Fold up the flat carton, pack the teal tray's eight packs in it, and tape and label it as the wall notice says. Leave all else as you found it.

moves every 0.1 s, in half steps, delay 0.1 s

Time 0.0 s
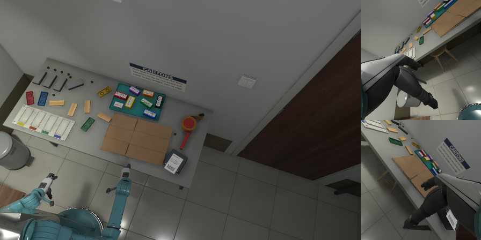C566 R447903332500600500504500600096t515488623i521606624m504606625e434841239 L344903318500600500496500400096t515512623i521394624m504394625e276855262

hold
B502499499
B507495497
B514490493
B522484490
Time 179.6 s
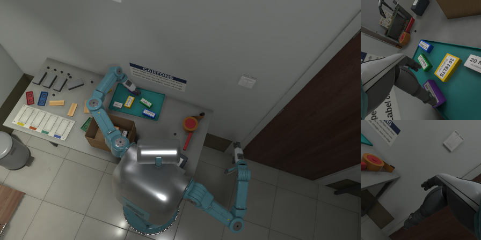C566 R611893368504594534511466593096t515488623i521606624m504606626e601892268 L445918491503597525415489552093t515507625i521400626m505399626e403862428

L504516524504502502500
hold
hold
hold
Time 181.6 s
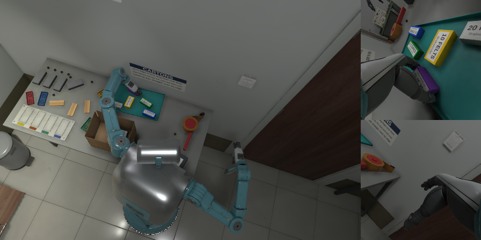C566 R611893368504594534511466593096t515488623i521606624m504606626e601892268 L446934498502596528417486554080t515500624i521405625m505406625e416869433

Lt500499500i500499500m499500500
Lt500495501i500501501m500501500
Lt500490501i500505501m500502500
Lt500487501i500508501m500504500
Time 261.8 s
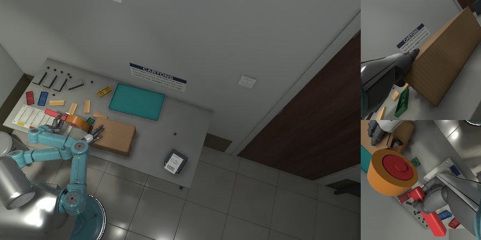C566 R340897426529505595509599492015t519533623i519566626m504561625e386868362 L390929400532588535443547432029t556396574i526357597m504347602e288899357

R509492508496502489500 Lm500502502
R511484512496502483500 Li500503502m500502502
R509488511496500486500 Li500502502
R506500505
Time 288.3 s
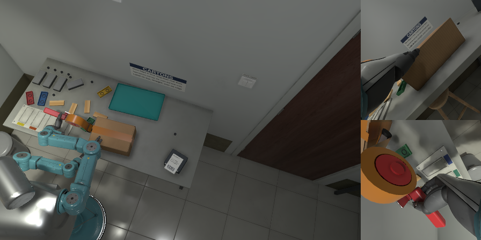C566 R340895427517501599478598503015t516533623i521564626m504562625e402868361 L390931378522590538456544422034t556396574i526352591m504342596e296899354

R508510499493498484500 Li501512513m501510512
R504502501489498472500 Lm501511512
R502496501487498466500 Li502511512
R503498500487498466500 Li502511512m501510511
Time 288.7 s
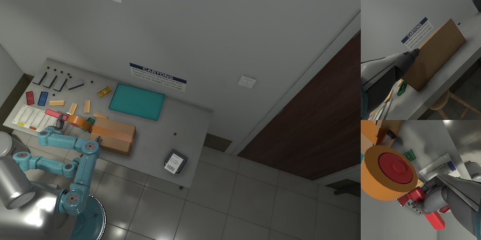C566 R341897427516504599491600498015t517533623i521565626m504562625e400867362 L390930378523590538456544422032t556396574i527354594m504344598e296899354

R504498501487496466500 Li501512512m500512513
R504500501487498466500 Lm500514514
R506498502491500477500 Li501513513
R506500502496500489500t486524490i501477492m501493497 Lm500514514
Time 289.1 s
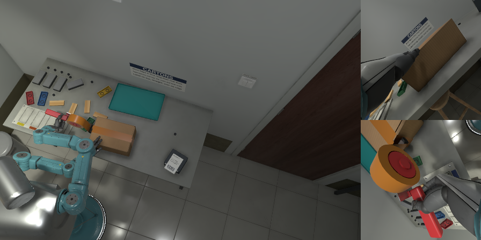C566 R341897427515508599513599490014t522533623i519566626m504559624e394863363 L390930378523589538457545422031t556396574i527355595m505345599e296899354

Lm500514514
R506500500 Li501513513
Lm500515514
R506492500 Li500513513
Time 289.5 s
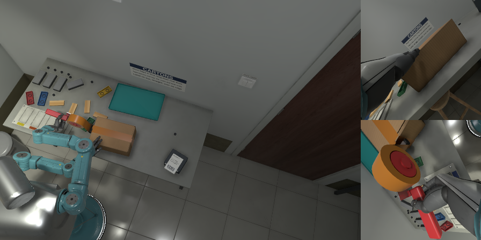C566 R341897427515508599514598490014t523534623i520567626m504560625e394863363 L390930378523589539457545422031t556396574i527356595m505345600e296899354

R506486502t485522491i500477492 Lm499515515
R506480502 Li500513513
R504482501 Lm500515515
Rt485520491m500494497
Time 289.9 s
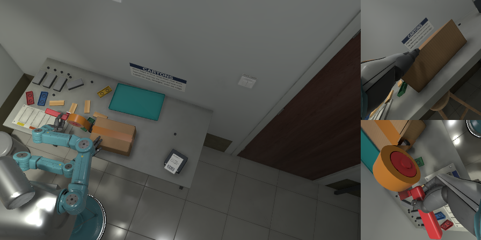C566 R341894427515508599514598489014t523534624i518567626m504560625e394862364 L390929378523589539457545422030t556396574i526356596m504346601e296899354

R502500501 Li501514513
R503510503 Lm500516514
R502514501
R503516500 Lm500516514
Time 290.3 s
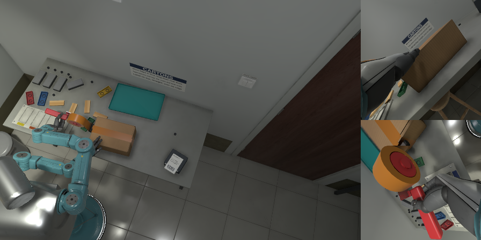C566 R341895427515508599515598489014t522534623i518567626m504560625e394862363 L390929378523589539457545422030t556396574i527357597m504347602e296899354

R503516500
R504516501 Lm500516514
R503516503 Lm500516515
R502516501
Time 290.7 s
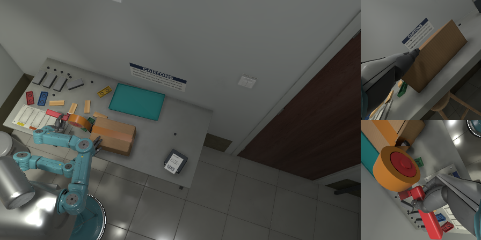C566 R341898427515508599515598490014t523534623i518567626m504560625e394863363 L391929378523589539457545422029t556396574i527357597m504347602e296899354

R500516500 Li501513512
R503514500 Lm500515514
R503514500
R503516503
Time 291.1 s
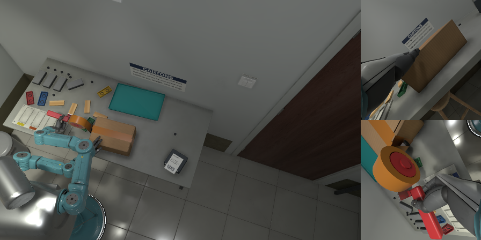C566 R341902427515508599515598490014t522534623i518567626m504560625e393865363 L390929378523589539457545422029t556396574i527357597m504347602e296899354

R502516501t485521490i502476491
R503512500e498514496 Li501512512
R503508500500500500500
R502502501504500511500
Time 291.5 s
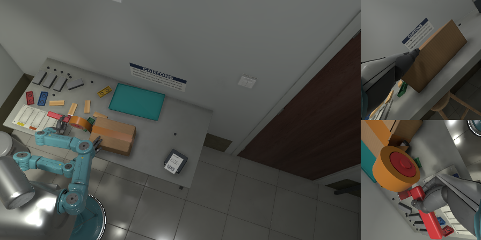C566 R341905427515508599514598490014t523534623i519567626m504560625e393867362 L390929378523589539457545422030t556396574i527357597m504347602e296899354

R502498501506500524500t485523490 Li502512511m501515515
R502496501507500532500
R499494502508500533500 Lm501516515
R497480503509502526500t487523490i500475490m501491496 Lm500514513
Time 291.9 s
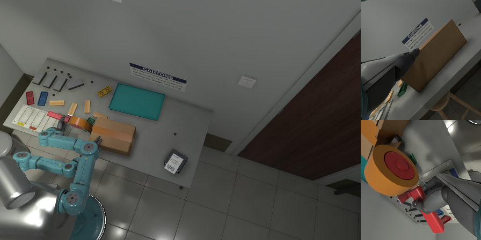C566 R341904427514506599494600495015t519534623i520566626m504562625e398870361 L390929378523589539457545422030t556396574i527357597m504346602e296899354

R497462503507502519500
R500436503507504522500 Li501512511m500514513
R506416500511504528500 Lm500515514
R515400497511502533500t490523490i499477491 Lm500516514
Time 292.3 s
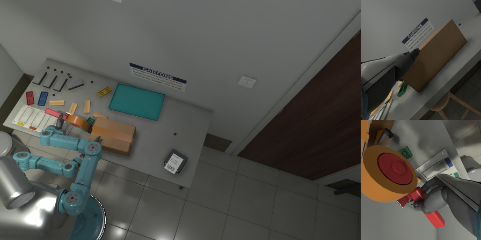C566 R341894427515502599475597502016t516533623i521565626m505563626e403870361 L390929378523589539457545422030t556396574i527357597m505346602e296899354

R525394495510500532500
R534392495508500531500e548482493
R535394493508500531500e546484492
R539396491508502528500
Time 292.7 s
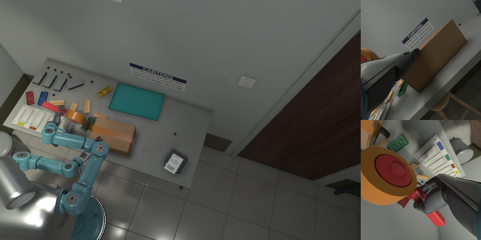C566 R346872426516499599452587508016t514533623i521565626m505563626e413866360 L390929378523589539457545422029t556396574i527357597m505347602e296899354

R539398491506502526500
R534416495506500521500 Lm500516515
R525442495505500515500
R514470499
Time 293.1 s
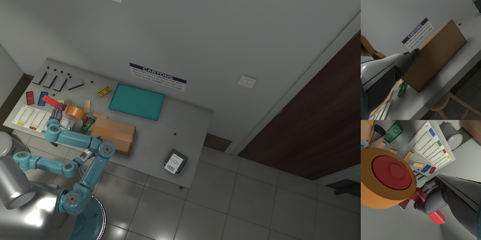C566 R354852424516497599437576513016t513533623i521564626m505564626e421861359 L390929378523589539457545422030t556396574i527357597m504347602e296899354

hold
hold
R502500501 Li501511511
hold
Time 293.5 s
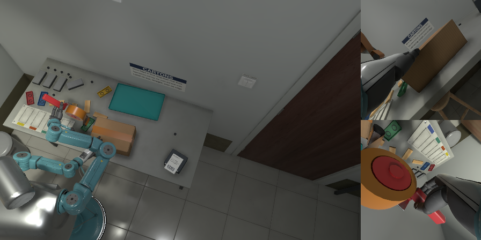C566 R355850423517497599435575514016t513533623i521564626m505564626e422860358 L390929378523589539457545422030t556396574i527357597m504347602e296899354

R502500501500500500500
R496512505498500496500
R486532507498498490500t494523490m500488495
R474558509496498483500
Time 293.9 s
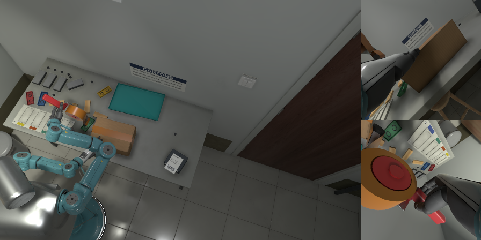C566 R354851424517497599436576513016t513533623i521564626m505564626e422860358 L390929378523589539457545422030t556396574i527356597m504346602e296899354

R462582510494498476500
R457596513493498471500
R456598512492500467500 Li500512511
R461596512490500465500
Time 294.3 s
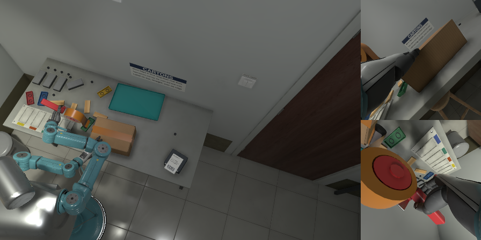C566 R345869426515497599450586510016t513533623i521564626m504563626e415865360 L390929378523589539457545422030t556396574i527356597m504346601e296899354

R465594510489500464500
R472590508490500465500t495523491
R480584504490500465500
R493576502491500471500
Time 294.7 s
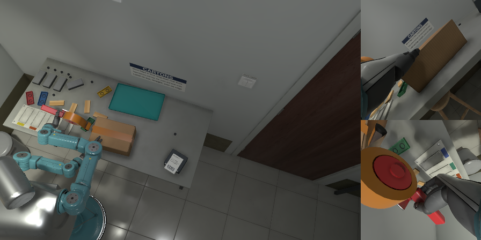C566 R338889428515500599472596504016t513533623i521564626m504563626e404868361 L390929378523589539457545422030t556396574i526357597m504346602e296899354

R504564501493500478500
R510548498495498485500 Li501512512m500517516
R511532499496500489500
R511518499495500488500
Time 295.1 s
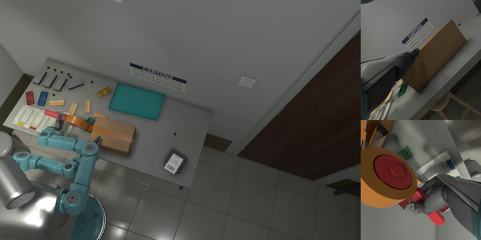C566 R339902427515502599487599500016t513533624i521564626m504563626e399872360 L390929378523589539457545422030t556396574i526357597m504346602e296899354

R507508501491498479500
R504502501489498472500
R503500500489498470500 Lm500516515
R506500500489498470500
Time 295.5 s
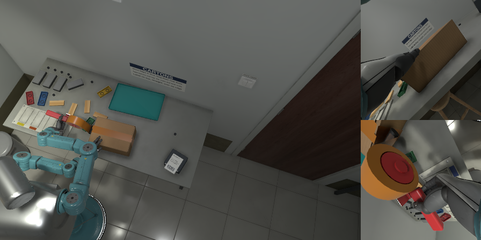C566 R339903427514505599500600495016t517532624i521564626m504561625e397871361 L390929378523589539457545422030t556396574i527357597m504347602e296899354

R507500501489498470500
R507500501491500474500t489524490m501493497 Li501512511
hold
R504500501 Lm500516514
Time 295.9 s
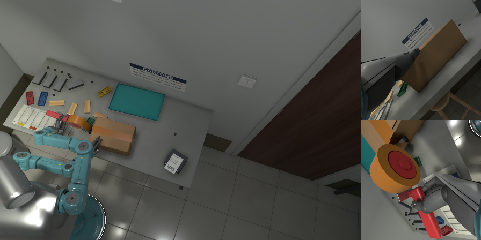C566 R340903427514508599517598489015t521532624i520565626m504559624e392868362 L390929378523589539457545422030t556396574i527357597m504346602e296899354

hold
Li501511511
R503506503498500490500
R499518504496500483500
R495528506494500479500 Lm500516515
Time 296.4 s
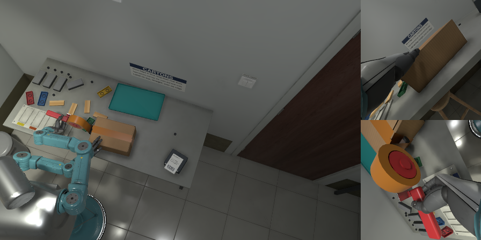C566 R339904427514508599519598489015t521532624i520565626m505559625e391868362 L390929378523589539457545422030t556396574i527356597m504347602e296899354

R495534506494500476500t486525489m500495498e459520489
R496530505494500479500e465526489
R502524501e481518492 Le505496504
R504518501 Li501512511m500517515
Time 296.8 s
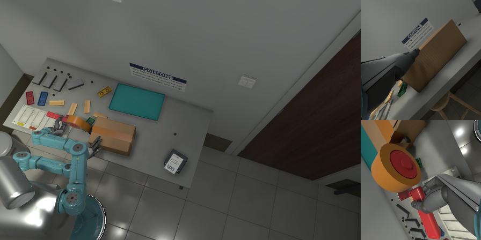C566 R337910428515510598531594486015t521532624i520566626m505559625e384871360 L390929378523589539457545422030t556396574i527356597m504346601e296899354

R507518501
R508516499
hold
R507502501 Lm500517515
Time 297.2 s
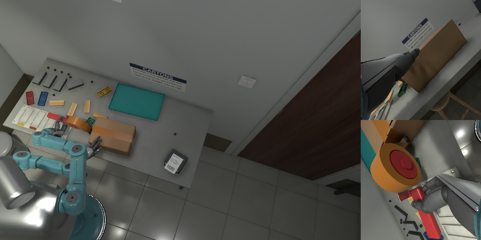C566 R337913428514510598532594486015t521532624i520565626m504559625e383873359 L390929378523589539457545422030t556396574i527357597m504347602e296898355

hold
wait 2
Re499520492
Re497536485
Re497534485
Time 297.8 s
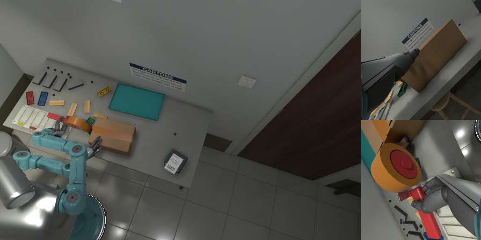C566 R337913428514510598532594486015t521532624i520566626m504559625e383875359 L390929378523589539457545422029t556396574i527357597m504347602e296898355

Li501511511
R507500501500502494500
Lm500516516
hold
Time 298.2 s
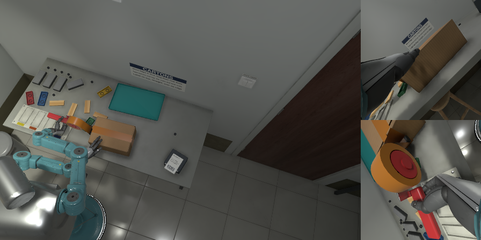C566 R337913428515510598532594486015t521532624i520566626m504559625e382879357 L390929378523589539457545422030t556396574i527357597m504347602e296898355

Lm500517516
R507500501498500499500 Lm500515515
R507500501501500508500 Lm500516515
R504498501504500520500e526502504
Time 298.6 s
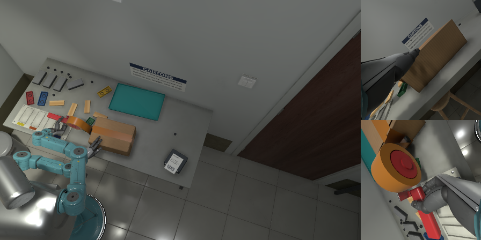C566 R337913428515510598532594486015t521532624i520566626m504559625e382879357 L390929378523589539457545422030t556396574i527356597m504346602e296898355

R503496503508502525500e531498503 Lm500517516
R502494501506500526500 Lm500516515
R500480500506498524500
R501464498506498521500 Lm500516514
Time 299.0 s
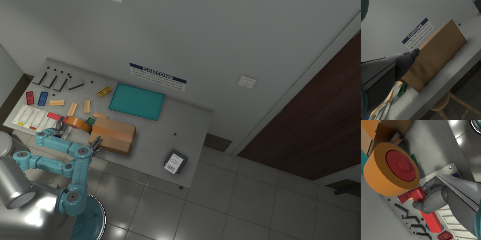C566 R337912428514508599514599490016t517533624i520565626m504562626e388880357 L390929378523589539457545422030t556396574i527356597m504346602e296898355

R504442498509498523500t491523490m501490496 Li501512511
R507424498509498529500
R511414496511498533500 Lm500517515
R514410496511498533500
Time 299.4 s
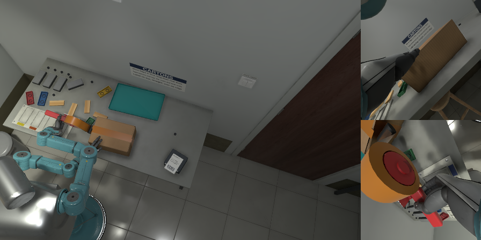C566 R338901428511504599495600497016t514533623i521565626m505564626e396879358 L390929378523589539457545422030t556396574i527357597m504346602e296898355

R520410496510500535500 Lm500517515
R525410495510500535500
R529412493508500533500
R535410493510500532500e538496493
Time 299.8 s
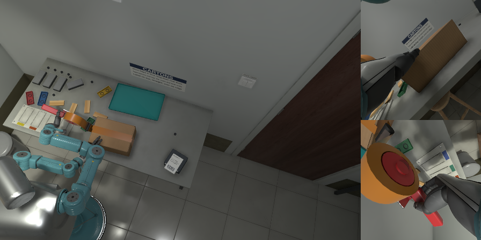C566 R341882426510499599468595504016t514533623i521565626m505564626e406876358 L390929378523589539457545422029t556396574i527357597m504347602e296898355

R541408493510500532500e539496491
R548408491508500531500e543490492 Li501511511
R557414488507500529500e550488490
R568426485506502526500e558492484
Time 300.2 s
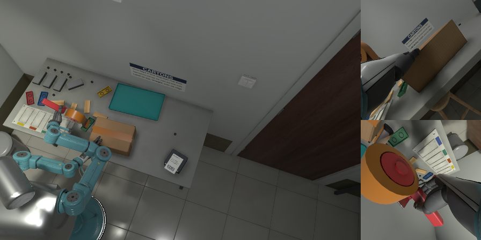C566 R350862424511495599446583510016t514533623i521565626m505564626e414875356 L390929378523589539457545422029t556396574i527357597m504347602e296898355

R582446481506502521500
R593466477504500517500
R602482477504500514500
R606490475504502511500t494522491m499488495
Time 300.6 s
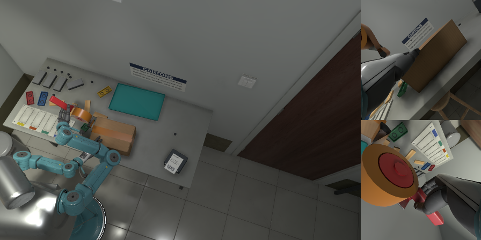C566 R367850420512493599432572514016t513533623i521564626m505564626e429875350 L390929378523589539457545422030t556396574i527356597m504347602e296898355

R607494476504502511500
R609494475502500510500
R609494475502500510500e578502406
R609494475502502510500e570496400 Lm501517516
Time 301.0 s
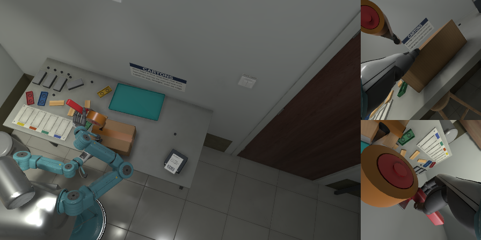C566 R392848413513491599425564516016t513533623i521564626m504563626e451876329 L390929378523589539457545422030t556396574i527356597m504347602e296898355

R607496476502502510500e568480393
R609496475504502511500e562466385
R609496475504500511500e552456384
R607494473502500510500t496523491m501488495e541446388 L496526499
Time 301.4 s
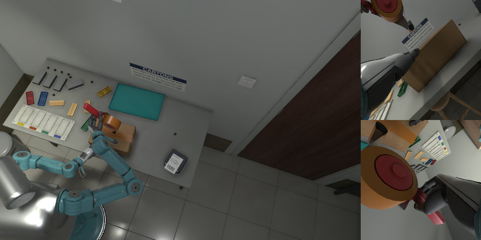C566 R412847408514490598420558518016t512532623i521563626m504563626e461872311 L390929378523589539457545422030t556396574i527356597m504346602e296898355

R602492477502502510500e520474412 L498514506
R599492477504502511500e497524442 L499498510
R602498477504502511500t497523491e484554460 L499468507
R607502476501502511500 L496436499i500509507m500515512
